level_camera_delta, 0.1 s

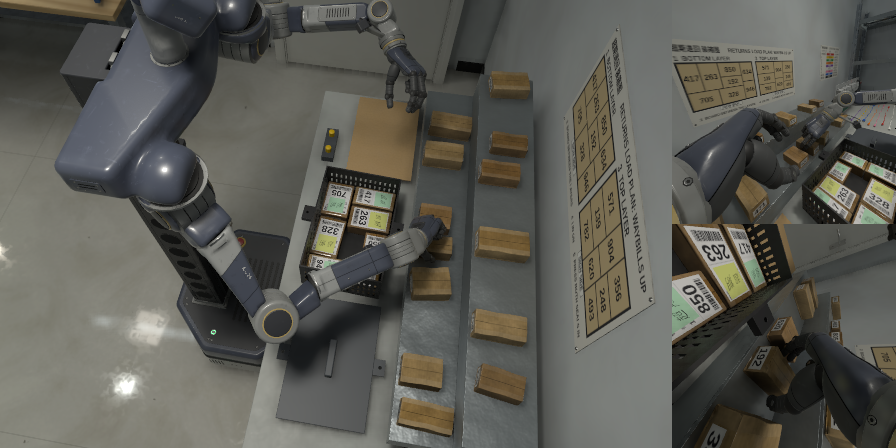R 248 1199 588, 52 85 -6, 12 -1 99, 65, tips 15 7 124, 24 87 125, 6 87 125, -10 40 66, -21 39 60. L 164 1000 874, -13 71 -70, -71 42 56, 48, tips 15 -16 124, 24 -79 126, 6 -78 126, -10 -41 66, -22 -39 59. Base. Camera 1312, 0 88 47, 100 0 0

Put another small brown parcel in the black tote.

R501503499500500500501t500499500i500500499m500500500l499500499 L500500500t500500500i500500500m500500500r500500500l500500500 B500500500
